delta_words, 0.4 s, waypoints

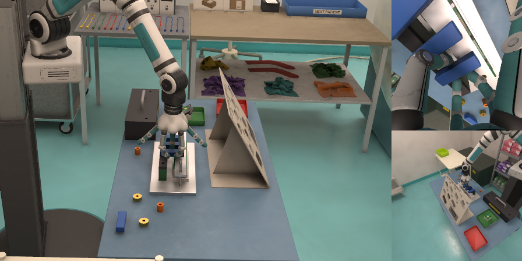R -43 900 1615, 0 100 0, 2 0 -100, 33, tips 0 -25 147, 109 -35 132, 14 20 146, -14 20 146, -111 -36 131. Base. Camera 1802, 2 45 89, 100 -4 0

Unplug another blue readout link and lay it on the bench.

R right 0 close 10t500509500i503499497m499499501r502498499l498499498 B500500500
